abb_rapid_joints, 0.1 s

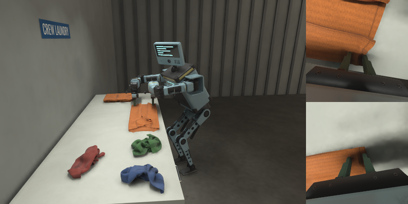R joints 115 36 -86 99 84 -90 82, 528 -161 817, 1 0 -100, -33 -95 -1, 34. L joints 117 -3 -91 105 84 -90 88, 342 -97 817, 0 -1 -100, -34 -94 1, 33. Torso joints 328. Base. Camera 1148 1859 1489, -36 -88 -29, -92 39 -2
T_ROB_R: MoveAbsJ [114.9,35.8,-86.1,99.4,83.6,-90.1,82.4], vmax, fine, tool0;
T_ROB_R: g_MoveTo 33.8;
T_ROB_L: MoveAbsJ [116.5,-2.7,-91.5,104.8,83.8,-89.9,87.6], vmax, fine, tool0;
T_ROB_L: g_MoveTo 33.3;
Set_torso [327.9];
Set_base [0.0,0.0,0.0];

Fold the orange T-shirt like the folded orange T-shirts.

T_ROB_R: MoveAbsJ [114.6,35.3,-86.3,98.9,83.3,-89.8,82.5], vmax, fine, tool0;
T_ROB_R: g_MoveTo 28.8;
T_ROB_L: MoveAbsJ [116.3,-2.1,-91.9,105.1,83.4,-89.6,87.5], vmax, fine, tool0;
T_ROB_L: g_MoveTo 29.3;
Set_base [0.1,0.0,0.0];
